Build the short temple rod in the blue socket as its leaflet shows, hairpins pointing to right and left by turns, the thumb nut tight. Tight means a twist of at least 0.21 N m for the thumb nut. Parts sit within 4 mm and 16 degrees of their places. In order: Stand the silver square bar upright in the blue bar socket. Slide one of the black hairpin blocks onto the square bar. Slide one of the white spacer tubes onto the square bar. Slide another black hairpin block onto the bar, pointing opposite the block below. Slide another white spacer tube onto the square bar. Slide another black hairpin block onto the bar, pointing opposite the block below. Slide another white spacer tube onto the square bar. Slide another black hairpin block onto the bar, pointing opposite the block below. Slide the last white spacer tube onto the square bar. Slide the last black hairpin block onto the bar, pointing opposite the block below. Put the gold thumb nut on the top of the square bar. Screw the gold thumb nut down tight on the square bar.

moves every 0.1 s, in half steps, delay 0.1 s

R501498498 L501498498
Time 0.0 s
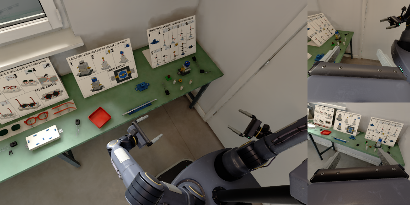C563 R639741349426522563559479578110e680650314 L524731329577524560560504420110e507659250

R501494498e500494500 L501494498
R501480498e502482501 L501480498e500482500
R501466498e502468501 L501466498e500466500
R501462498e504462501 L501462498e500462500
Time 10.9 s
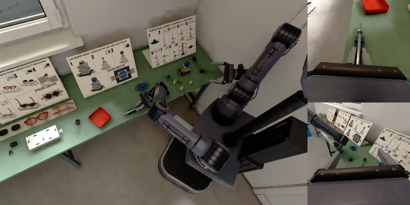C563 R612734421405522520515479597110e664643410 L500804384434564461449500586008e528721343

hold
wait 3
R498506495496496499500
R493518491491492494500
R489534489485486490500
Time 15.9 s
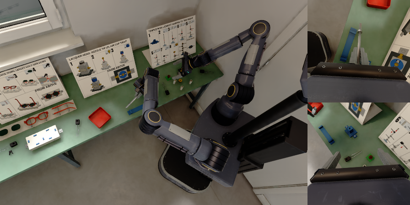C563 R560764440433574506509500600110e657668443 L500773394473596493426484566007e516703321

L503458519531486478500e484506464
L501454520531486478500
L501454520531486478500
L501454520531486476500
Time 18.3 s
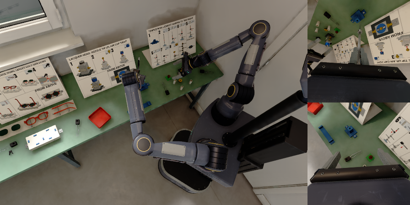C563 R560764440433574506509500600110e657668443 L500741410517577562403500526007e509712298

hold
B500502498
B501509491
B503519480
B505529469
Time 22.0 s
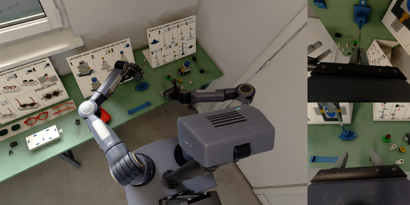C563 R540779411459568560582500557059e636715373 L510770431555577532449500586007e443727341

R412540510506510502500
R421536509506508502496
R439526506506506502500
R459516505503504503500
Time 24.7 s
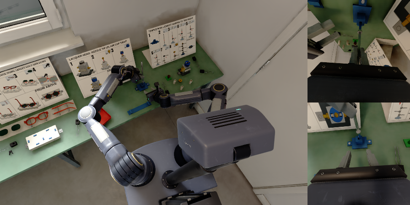C563 R519789414461564566586500551045e617730381 L509773431563569536450501587007e441735338

hold
L501490496
hold
hold
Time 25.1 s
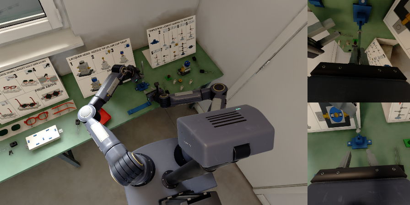C563 R519789414461564566586500551045e617730381 L509772431562570535450501587007e441734339

hold
L502498501498500506500
L504500501496500509500
L506498502496500511500
L504500501496500511500
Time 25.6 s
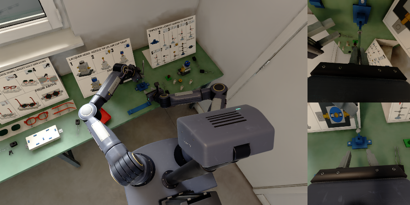C563 R519789414461564566586500551045e617730381 L510772432558574534450500587007e443731341

L504502500
L501506498
L501508498500500500500
L499506497
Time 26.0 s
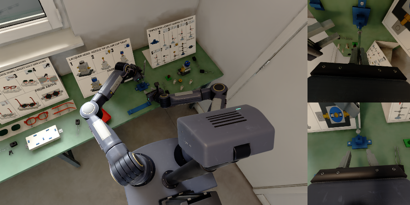C563 R519789414461564566586500551045e617730381 L510773432556576532450500587007e444730342

L501506498
hold
hold
hold
L499504497
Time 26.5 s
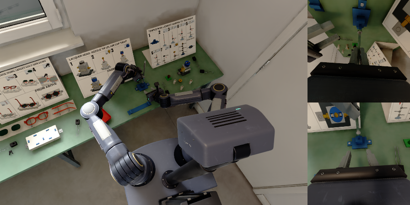C563 R519789414461564566586500551045e617730381 L511774432556576532450500587007e444730342

L499514497
L501520498
L501520498
L501516498
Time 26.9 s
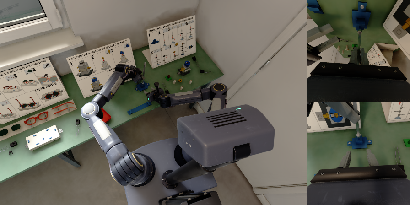C563 R519789414461564566586500551045e617730381 L511778432556576532450500587007e444732342

L499514497
L499508497
hold
hold
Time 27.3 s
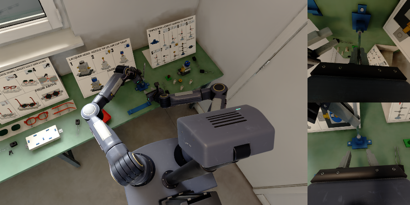C563 R519789414461564566586500551045e617730381 L510780432556576533450500587007e444733341

L500504500499500502523
hold
hold
hold
hold
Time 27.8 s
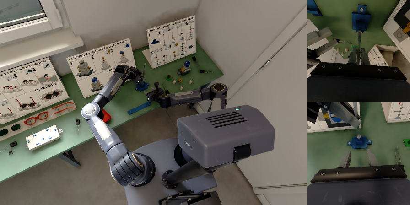C563 R519789414461564566586500551045e617730381 L510780432556577532450500587026e445733342

hold
hold
hold
hold
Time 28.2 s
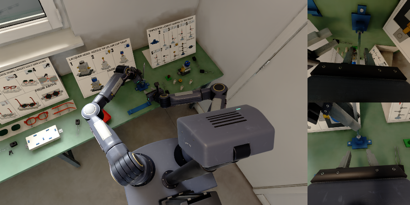C563 R519789414461564566586500551045e617730381 L510780432556577532450500587030e445733342

hold
hold
hold
R508482486 L480498485
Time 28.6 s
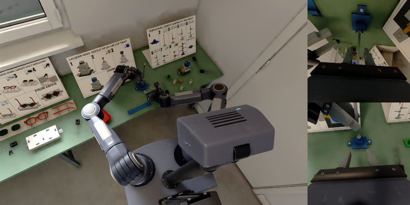C563 R519789414461564566586500551045e617730381 L510780432556577532450500587030e445733342

R519466473e519484495 L459498473
R542448471499502497500e543462489 L440498463499498502500
R563440478497502497503e558444480 L434498456497500503504
R578432484494502498500e572426471 L418498446492500510500
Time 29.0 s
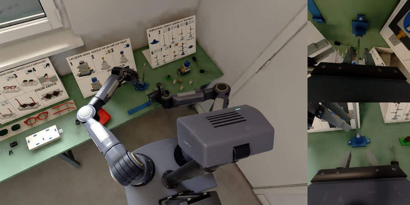C563 R527780410463565566587500550045e625722379 L500780425555577532450500586030e436733335

R583432486493502497500e577414458 L408500435489498517500
R582432488493500495500e570410449 L405500431487498523500
R586434489493502495495 L398502427484498524500
R586432489493502497500 L400498427482500523500e460464454
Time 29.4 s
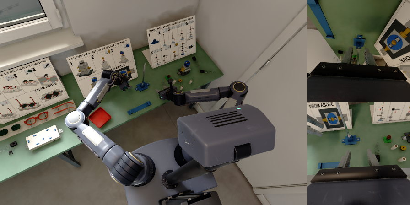C563 R542768407464569563587500549048e640704369 L483781414544586526449500586034e425726324

R584432489493502497494 L399498425484500524500e464468451
R582436490493500495504 L401498426484498524500
R573440491495500496500e536408405 L398498427485498522500
R557456493496502499500e521436420 L401502430485498522500
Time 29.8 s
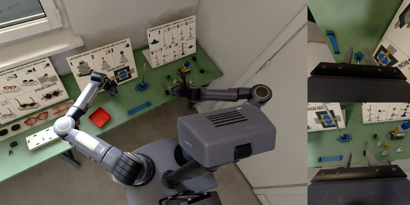C563 R559755406467573560587500549042e651684350 L462780399530594517447501585034e418719314

R539466494496502499500e511452442 L397498428484498524505
R520482497 L402494428484500524500
L398498427484500524503
R501498498 L402498428485498522500
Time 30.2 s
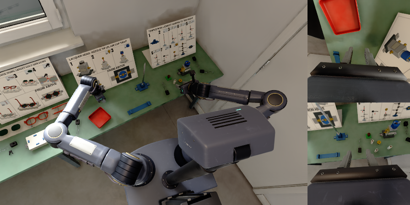C563 R566749405468574559588500548042e652677342 L441780384514599507446502584037e414712304

L400496427484498524500
L400496427484498524500e492470462
L398496427484498524500e492476460
L399496425484498524500e494474461
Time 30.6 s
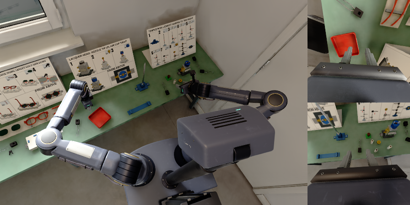C563 R566749405468574559588500548042e652677342 L421780369498600496445502583037e412705295

L400494427484498524503e496474462
L400494427485498522500e496480466
L398494427484498524500e498480467
L404494429486498524500e499480470
